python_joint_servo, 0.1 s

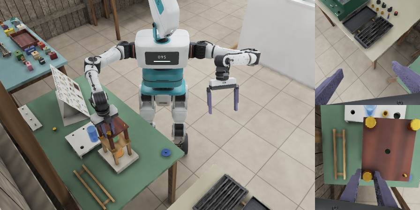R joints 107 29 -103 54 105 -95 164, 601 -270 1059, 0 0 -100, -64 77 0, 33. L joints 102 68 -76 117 80 -95 57, 490 332 1130, 49 9 -87, 17 -98 0, 128. Torso joints 387. Base. Camera 1415 47 2112, -70 -5 -72, -4 100 -3
right.servo_j([1.862, 0.502, -1.802, 0.936, 1.827, -1.652, 2.867])
right.gripper.move(0.033)
left.servo_j([1.786, 1.186, -1.324, 2.051, 1.398, -1.657, 0.999])
left.gripper.move(0.128)
torso.move(0.387)
base.move(0.000, 0.000, 0.000)

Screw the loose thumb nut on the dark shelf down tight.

right.servo_j([1.860, 0.504, -1.798, 0.942, 1.823, -1.652, 2.837])
left.servo_j([1.786, 1.188, -1.324, 2.051, 1.399, -1.657, 0.999])
